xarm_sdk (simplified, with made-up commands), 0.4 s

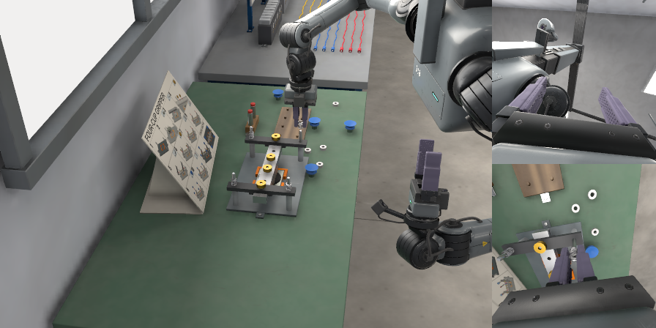R 333 -398 153, 0 0 -100, -96 26 0, 15. L 176 293 479, -10 -30 95, 20 93 32, 94. Base. Camera 585 1337 1191, -4 -83 -56, -100 7 -4
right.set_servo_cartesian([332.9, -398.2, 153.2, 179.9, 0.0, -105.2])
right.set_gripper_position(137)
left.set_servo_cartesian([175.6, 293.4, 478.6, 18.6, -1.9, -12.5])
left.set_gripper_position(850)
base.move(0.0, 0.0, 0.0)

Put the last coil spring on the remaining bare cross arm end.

right.set_servo_cartesian([332.4, -398.2, 118.6, 180.0, 0.0, -105.2])
right.set_gripper_position(3)
left.set_servo_cartesian([175.5, 293.5, 478.7, 18.6, -1.8, -12.5])
base.move(0.1, 0.0, 0.0)
